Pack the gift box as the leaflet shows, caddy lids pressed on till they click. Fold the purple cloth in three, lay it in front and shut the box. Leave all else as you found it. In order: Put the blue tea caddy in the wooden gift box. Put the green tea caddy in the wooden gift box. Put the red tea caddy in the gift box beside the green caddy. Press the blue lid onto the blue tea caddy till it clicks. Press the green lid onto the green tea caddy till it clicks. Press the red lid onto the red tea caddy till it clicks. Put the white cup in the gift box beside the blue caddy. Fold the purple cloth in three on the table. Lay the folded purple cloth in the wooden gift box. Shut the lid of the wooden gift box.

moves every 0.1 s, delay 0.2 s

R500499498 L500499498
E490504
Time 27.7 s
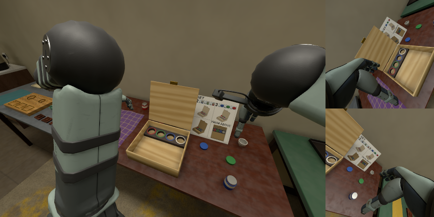C537 R560568315500600500563500578081t513490603i518589604m503590605r489590602e558518230 L455585353500600501438500422080t513510603i518411604m503411605r489410602e474515290 E539536

E465515
E432529
E402542
E387548
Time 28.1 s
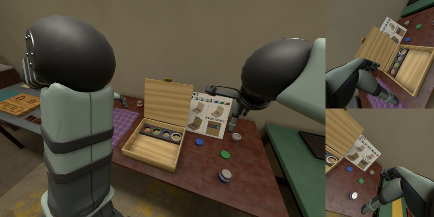C539 R553568320500600499557500582081t513490603i518589604m503590605r489590602e558517235 L446584349500600501444500417080t513510603i518411604m503411605r489410602e470514288 E534538

E391546
E414537
E447523
hold
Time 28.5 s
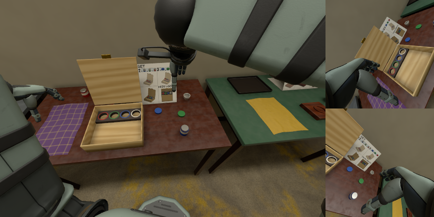C550 R506563336500600500514500599081t513490603i518589604m503590605r489590602e548513262 L397580314499600500487500401080t513510603i518411604m503411605r489410602e446510270 E508549

hold
hold
hold
hold
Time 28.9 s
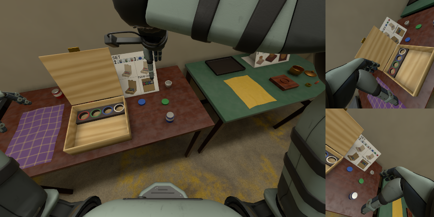C553 R492562336500600500501500600081t513490603i518589604m503590605r489590602e543512269 L387579300499600500500500400080t513510603i518411604m503411605r489410602e441508263 E500553

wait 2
Lr500502500
Li501500500m501500500r500521501
Li502500500r501546487
Lm502500500r502549465
Lr502531455
hold
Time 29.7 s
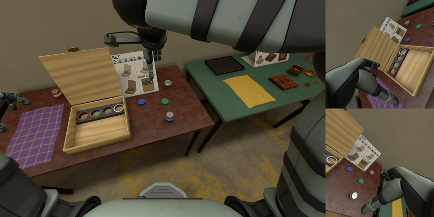C553 R492562336500600500501500600081t513490603i518589604m503590605r489590602e543512269 L387579300499600500500500400080t513510603i519411604m504411605r490447596e441508263 E500553

hold
Lr500500496
hold
Rr500498500
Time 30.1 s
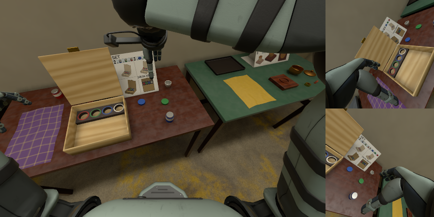C553 R492562336500600500501500600081t513490603i518589604m503590605r489590602e543512269 L387579300499600500500500400080t513511603i520411604m505411605r492466556e441508263 E500553

Ri501500500m501500500r500479500
Ri502500500r501454487
Rm502500500r502451465
Rr502469455
Rr501491470
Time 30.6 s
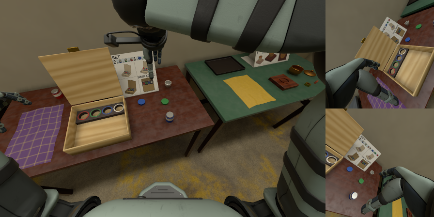C553 R492562336500600500501500600081t513490603i519589604m504590605r490565601e543512269 L387579300499600500500500400080t513511603i520411604m506411605r492466556e441508263 E500553

Rr501499487
Rr500500496
R502503500500499500500t500502501i500495501m500498500 L504502501500501500500t500498501i500505501m500502500
R505516503500494500500t500505501i500493501m500495500 L514511507500505500500t500495501i500507501m500505500
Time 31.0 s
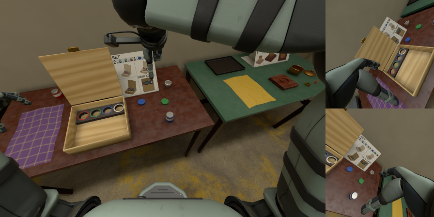C553 R492562336500600500501500600081t513489603i520589604m505590605r492534557e543512269 L387579300499600500500500400080t513511603i520411604m506411605r492466556e441508263 E500553

R509530506500488500500t500504501m500495500 L525520513500509500500t500496501m500505500
R512540508500484501500t500504501m500495500 L533526518500512500500t500496501m500505500e506505512
R513544509500483501500t500507501i500498500m500498500 L536530520500513500500t500493501i500502500m500502500e505505510
R512544509500482500500t500519502i500491501m500492500r500500498 L536531519500514500500t500481502i500508501m500508500r500500498
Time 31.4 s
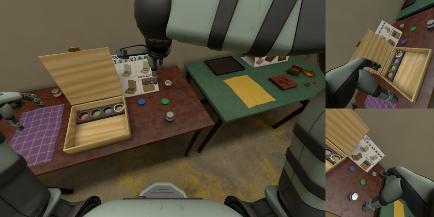C553 R494571339501600500488500599077t513494604i520582605m505585605r491534556e549513273 L394585305500600500490500400077t513506604i520418605m505415605r492466556e443510267 E500553

R511544508501482500500t500501500i500499500m500499500r500500499 L535531518500514500500t500499500i500501500m500501500r500500499
R510544508501482500500i500503500r500500501 L535531519501514500500i500497500r500500501
R511545509500482500500m500502500r500500501 L536532520501514500500m500498500r500500501e503513519
R512544510500482501500 L535531519500513500500e501512516
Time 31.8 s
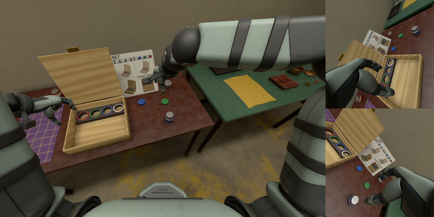C553 R498589342501600500465500594060t513505606i520577606m505580605r491534555e561521282 L407597313499600500472499404061t513495606i520423606m505421605r492466554e444513273 E500553

R512545509500482501500 L534529518500513499500
R512545509500483500500 L530525516500511499500
R512545510500484500500 L524520513500509500500
R511547510501484500500e511535518 L517514508501507500500
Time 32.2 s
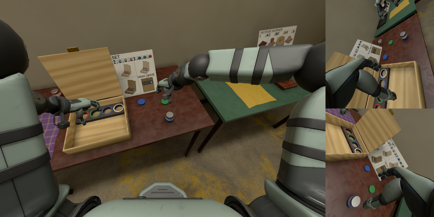C553 R503612347500600500438500578072t513497605i520582606m505582605r491534556e570532290 L424613322500600499451500413072t513503605i520418606m505418605r492466556e446519281 E500553

R511549509501485500500e508537517 L511509504501504500500
R511549508500484500500 L505504501
R509545507500483500500
R507537505501485500500
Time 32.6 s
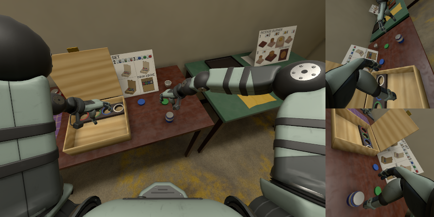C553 R508633351500600500421500562072t513497605i520582606m505582605r491534556e574546297 L431619326500600500444500417072t513503605i520418606m505418605r492466556e448523285 E500553

R505529503501488501500
R503521501
R501515500500498500500 L500499499
R501508500
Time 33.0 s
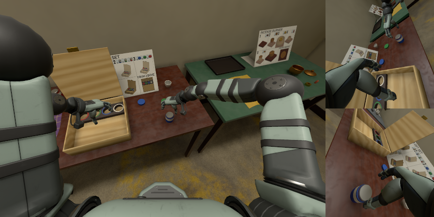C553 R511649354500600500410500544072t513497605i520582606m505582605r491534556e573558302 L431619326500600500444500417072t513503605i520418606m505418605r492466556e448524286 E500553

R500502499
hold
hold
hold
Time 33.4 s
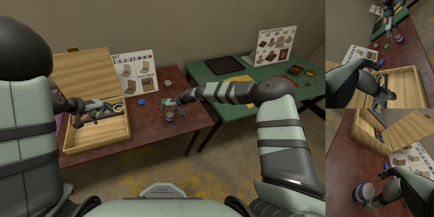C553 R511652354500600500410500543072t513497605i520582606m505582605r491534556e572562303 L431619326500600500444500417072t513503605i520418606m505418605r492466556e448524286 E500553

hold
L500499498
R501498498
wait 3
R502509500t500501500i500499500m500498500
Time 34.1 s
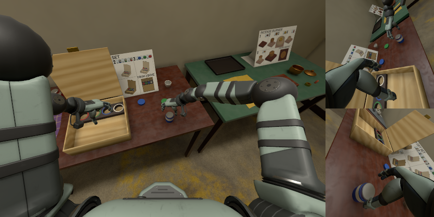C553 R511652354500600500410500543072t513497605i520582606m505582605r491534556e573561303 L430619326500600500444500417072t513503605i520418606m505418605r492466556e448524286 E500553

R503518501t500503500i500496500m500495500
R503522501m500495500
R502521500t500503500i500497500m500495500
R501517499t500503500i500497500m500495500 L500499498500501500500
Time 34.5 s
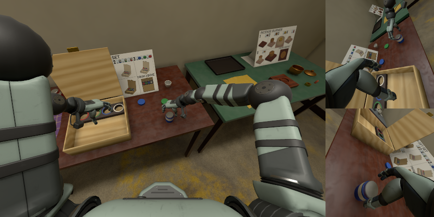C553 R511657354500600500410500543067t513499605i520579606m505578605r491534556e572564304 L430619326500600500444500417072t513503605i520418606m505418605r492466556e448524286 E500553

R500512499i500497500m500495500
R500507499t500503500i500497500m500495500
Ri500497500m500495500 L501499499
Rt500502500i500497500m500495500
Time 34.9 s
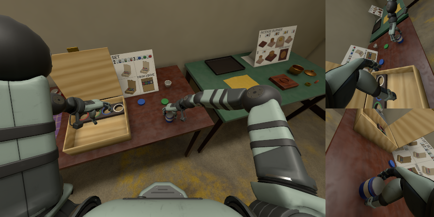C553 R512664354500600500410500543059t513503605i520575606m505572605r491534556e571570305 L430619326500600500443500418072t513503605i520418606m505418605r492466556e448523286 E500553

Rt500503500i500497500m500495500
Ri500497500m500495500
Ri500496500m500498500
Rt500498500m500501500
Ri500496500m500501500
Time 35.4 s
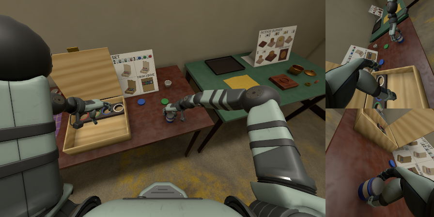C553 R512664354500600500410500543051t513505605i519571606m505566606r491534556e571570305 L431619326500600500443500418072t513503605i520418606m505418605r492466556e448523286 E500553

Ri500495500
Rt500498500
Ri500495500
Rt500498500i500494500
Rt500502500i500497499m500498499
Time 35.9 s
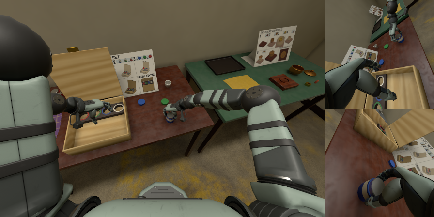C553 R512664354500600500410500543051t513503605i520565606m505567606r491534556e571570305 L431619326500600500443500418072t513503605i520418606m505418605r492466556e448523286 E500553

Rt501515500i500494498m500493498r500500498
Rt501527498i499490497m500488497
Rt502529497i499486497m500488497r500500497
hold
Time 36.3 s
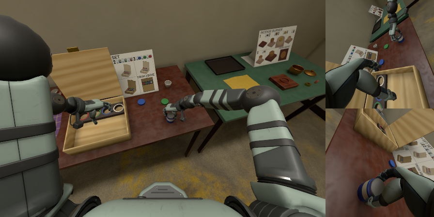C553 R512664354500600500410500543046t513504605i520563605m505564604r491534554e571570305 L431619326500600500443500418072t513503605i520418606m505418605r492466556e448523286 E500553

R501497498t502528496i498484497m499488497r500500498
R505484495r500500498e509492497
R512470492i498484496r500500498
R524464486500501500500
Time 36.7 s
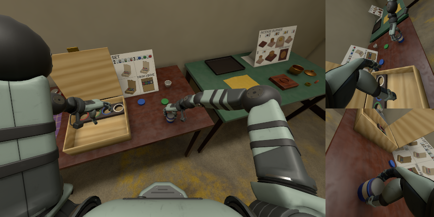C553 R512663354500600500410500543045t512505605i520562605m505563605r491534552e571570304 L431619326500600500443500418072t513503605i520418606m505418605r492466556e448523285 E500553

R534466479r500501498
R540473475500501500500
R542478474500501500500
R544482474r500501498
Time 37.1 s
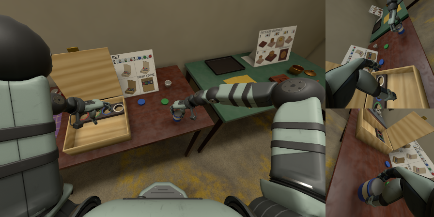C553 R523649347500600500410500544044t512505605i521562605m504563605r491535549e583558298 L431619326500600500443500418072t513503605i520418606m505418605r492466556e448523286 E500553

R545484474500501499500
R544485473e536494464
R543485473500501500500
R538487476
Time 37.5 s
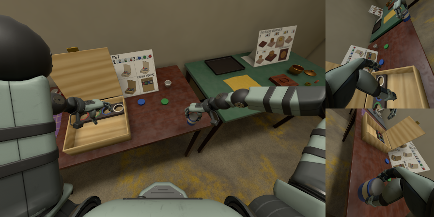C553 R542641336500600501411500546044t512505605i521562605m504563605r491536547e599551285 L431619326500600500443500418072t513503605i520418606m505418605r492466556e448524286 E500553

R532489480499501500500
R522492486
R513494491
R507497495
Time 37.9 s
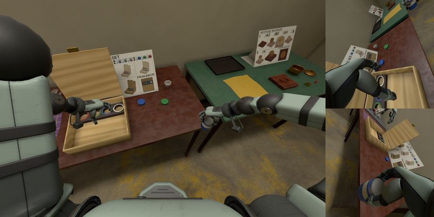C553 R558636327499600500412499547044t512505605i521562605m504563605r491536547e612550268 L430619326500600500443500418072t513503605i520418606m505418605r492466556e447524286 E500553

R502498498
hold
hold
hold
B501503500
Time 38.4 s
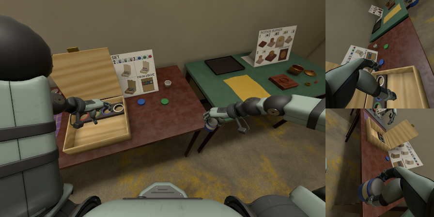C553 R560635325499600500412500547044t512505605i521562605m504563605r491536547e615551264 L431619326500600500443500418072t513503605i520418606m505419605r492466556e447524286 E500553

B504509500
B507517501
B510525501
B512532502
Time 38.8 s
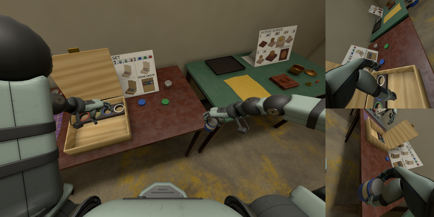C553 R560636325499600500412499547044t512505605i521562605m504563605r491536547e614551264 L430618327499600500443500418072t513503605i520418606m505418605r492466556e447524286 E500553

B515538502
B517543502
B519548502
B521553503
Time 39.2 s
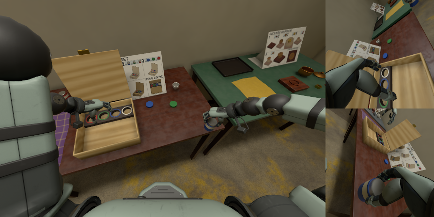C553 R560635325500600500412500547044t512505605i521562605m504563605r491536547e614550264 L430619326500600500443500418072t513503605i520418606m505418605r492466556e446524286 E500553

B523557503
B524560503
B525563503
L498500499 B525564503
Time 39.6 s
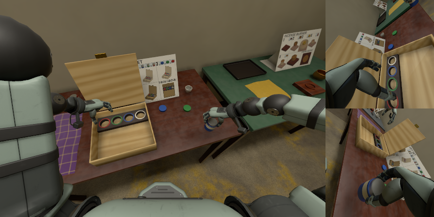C553 R560635325499600500412500547044t512505605i521562605m504563605r491536547e617550263 L430619326500600500443500418072t513503605i520418606m505418605r492466556e450524285 E500553

B526565503
B526564503
B526564503
B525562503
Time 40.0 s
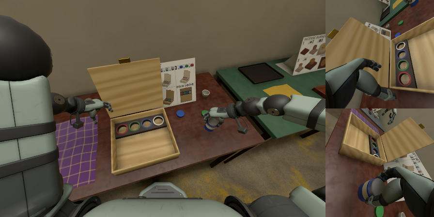C553 R561635325500600500412500547044t512505605i521562605m504563605r491536547e618550262 L430619326500600500443500418072t513503605i520418606m505418605r492466556e451524285 E500553

B524561502
B522557502
B521553503
Rt503528495i497484495m501488496 B519548503
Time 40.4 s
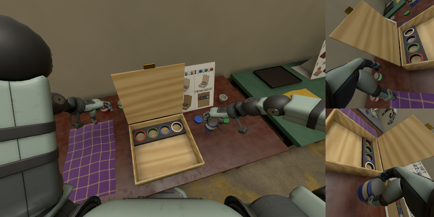C553 R561635325500600500412500547044t512505605i521562605m504563605r491536547e615550264 L431619326500600500443500418072t513503605i520418606m505418605r492466556e448524286 E500553

B517543502
B515537501
B512530501
B509523501
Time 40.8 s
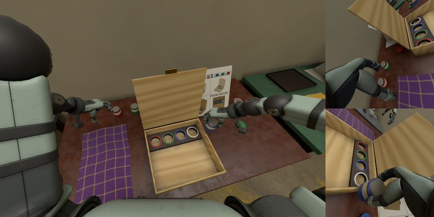C553 R561635325500600500412500547045t513505605i520562605m505562604r491536547e618550263 L431619326500600500443500418072t513503605i520418606m505418605r492466556e450524285 E500553

B507517501
B504510501
hold
hold
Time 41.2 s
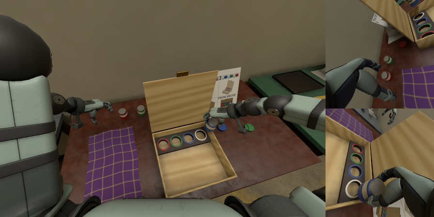C553 R561635325500600500412500547045t513505605i519562605m505562604r491536547e616550263 L431619326500600500443500418072t513503605i520418606m505418605r492466556e449523285 E500553

hold
hold
hold
Rt501529496i498485497m501489497
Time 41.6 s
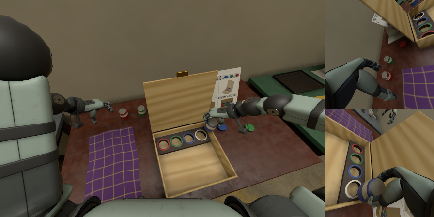C553 R560635325499600500412500547045t513505605i519562605m505562604r491536547e614551264 L430619326500600500443500418072t513503605i520418606m505418605r492466556e447524286 E500553

hold
hold
hold
L509507510
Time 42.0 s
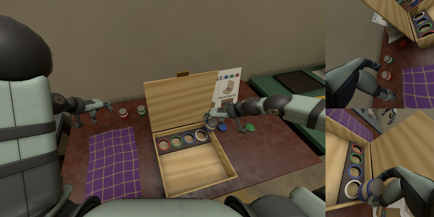C553 R561635325500600500412500547045t513505605i519562605m506563605r491536547e615550264 L431619326500600500443500418072t513503605i520418606m505418605r492466556e448524286 E500553

L518515523
L524519531
L526521534
L528521534
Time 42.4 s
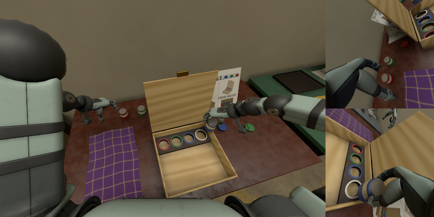C553 R561635325500600500412500547045t513505605i519562606m506563605r491536547e615550264 L436623333500600500443500418072t513503605i520418606m505418605r492466556e450527289 E500553

L528521534
L527522533e506520512
L526523533e502521512
L524523533
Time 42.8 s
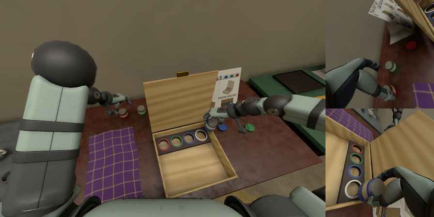C553 R560635325500600500412500547045t513505605i519562606m506563605r491536547e614550264 L448633349500600500443500418072t513503605i520418606m505418605r492466556e456535295 E500553

L524525532
L520526526500499500500
L515524518
L509519510
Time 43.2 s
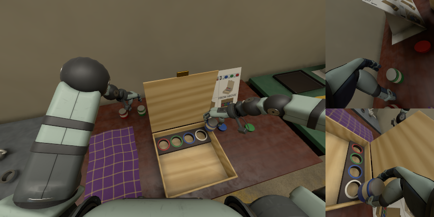C553 R560635325500600500412500547045t513505605i519562606m506563605r491536547e615550264 L460644363500600500443500418072t513503605i520418606m505418605r492466556e458546300 E500553

L503514504501500500500
L500508501
hold
hold
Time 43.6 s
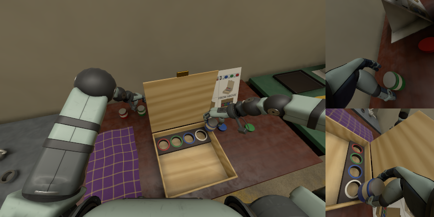C553 R560635325500600500412500547045t513505605i519562606m506563605r491536547e614550263 L464652368500600500444500417072t513503605i520418606m505419605r492466556e458555303 E500553

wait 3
L498499498
hold
L498499499
hold
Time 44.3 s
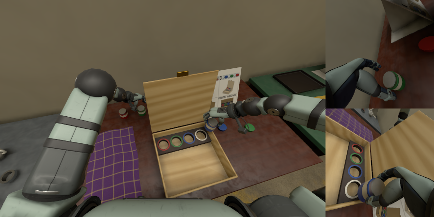C553 R560635325500600500412500547045t513505605i519562606m506563605r491536547e614550263 L463652368500600500443500418072t513503605i520418606m505418605r492466556e458555303 E500553

hold
L501512500m500502500
L502524501t500497500i500504500m500505500
L501526500m500505500
L499520499t500497500i500503500m500505500
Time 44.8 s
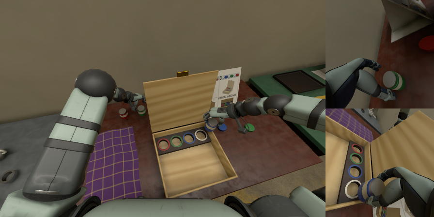C553 R560635325500600500412500547045t513505605i519562606m506563605r491536547e614550264 L464654368500600500443500418071t513503605i520418606m505419605r492466556e458557304 E500553

L499510499t500497500i500503500m500505500
L500502499i500503500m500505500
Lt500497500i500503500m500505500
Li500503500m500505500
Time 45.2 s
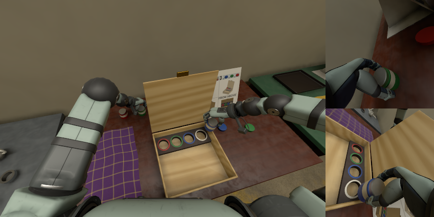C553 R560635325500600500412500547045t513505605i519562606m506563605r491536547e615550263 L464663368500600500443500418062t513499605i520423606m505425605r492466556e457564305 E500553

Lt500498500i500503500m500505500
Lt500498500i500503500m500505500
Lt500497500i500504500m500505500
Lm500505500
